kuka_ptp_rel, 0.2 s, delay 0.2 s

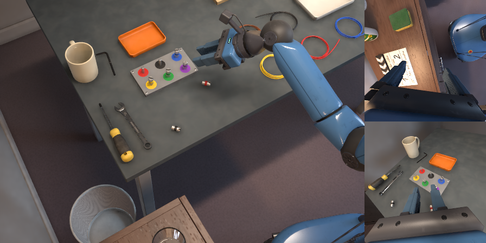R joints 95 5 104 31 -69 140, 140 -738 135, 43 -65 -63, -83 -55 0, 29. L joints -37 16 107 3 -110 93, 451 -77 150, 14 -17 -97, -80 56 -22, 94. Torso joints 760. Camera 624 -273 989, -32 -35 -88, -76 65 2

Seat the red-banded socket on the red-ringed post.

R: PTP_REL {A1 1.16, A2 -0.64, A3 -2.88, A4 -0.54, A5 -0.62, A6 -2.58}
